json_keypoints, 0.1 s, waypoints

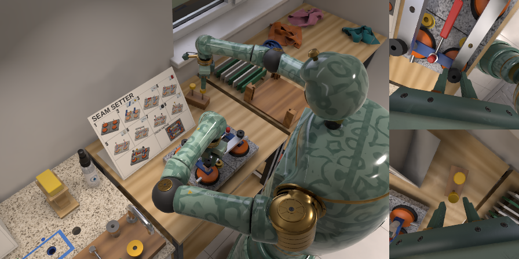R 601 -376 144, 1 0 -100, 50 -87 0, 41. L 375 0 149, 0 0 -100, -100 -3 0, 29. Base. Camera 114 613 1123, 30 -57 -77, -87 -49 2
{"right": {"points": [599.8, -375.8, 264.2, 585.8, -349.4, 144.0, 616.0, -402.1, 144.3]}, "left": {"points": [375.1, -0.2, 268.7, 350.5, -0.5, 148.8, 399.2, 0.8, 148.7]}, "base": [0.0, 0.0, 0.000]}

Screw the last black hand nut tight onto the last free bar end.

{"right": {"points": [600.3, -376.1, 263.5, 586.2, -349.7, 143.4, 616.4, -402.4, 143.6]}, "left": {"points": [375.2, 0.9, 268.8, 360.5, 12.0, 148.8, 390.1, -11.3, 148.9]}, "base": [0.1, 0.2, -0.001]}
